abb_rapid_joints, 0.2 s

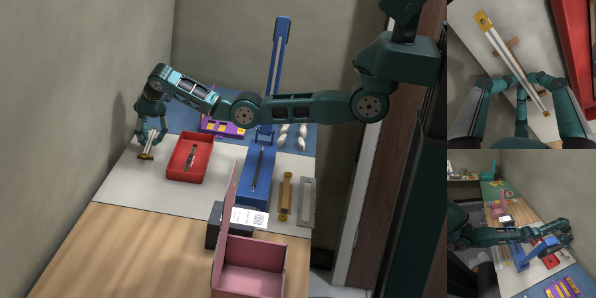R joints 3 68 40 -30 -82 -132, 710 -83 34, 0 0 -100, -59 80 0, 16, tips 0 -15 151, 17 10 153, -12 7 151. Torso joints 456. Base. Camera 238 1818 938, 11 -90 -42, -98 -17 11
MoveAbsJ [2.5,68.1,40.5,-30.2,-82.2,-132.0], vmax, fine, tool0;
g_MoveTo 16.0;
Set_thumb [0.0,-15.3,151.3];
Set_index [16.8,9.7,152.6];
Set_middle [-12.4,7.2,151.3];
Set_torso [455.6];
Set_base [0.0,0.0,0.0];

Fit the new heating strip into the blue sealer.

MoveAbsJ [2.5,67.9,40.5,-30.2,-82.0,-131.9], vmax, fine, tool0;
g_MoveTo 1.1;
Set_thumb [0.0,-12.7,150.3];
Set_index [9.2,4.9,149.2];
Set_middle [-7.8,4.6,149.2];
Set_torso [468.3];
